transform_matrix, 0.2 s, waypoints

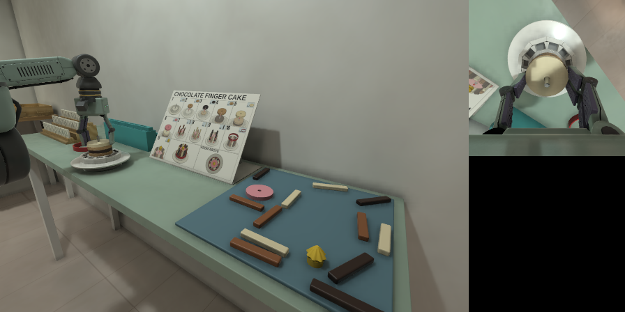R 616 237 96, 0 0 -100, -50 87 0, 72. Base. Camera 82 -474 295, 89 33 -32, 35 -94 2
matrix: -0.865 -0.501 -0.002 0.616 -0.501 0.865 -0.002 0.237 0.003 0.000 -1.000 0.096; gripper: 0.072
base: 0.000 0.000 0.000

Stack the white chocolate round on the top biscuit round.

matrix: -0.865 -0.501 -0.002 0.616 -0.501 0.865 -0.002 0.237 0.003 -0.001 -1.000 0.095; gripper: 0.085
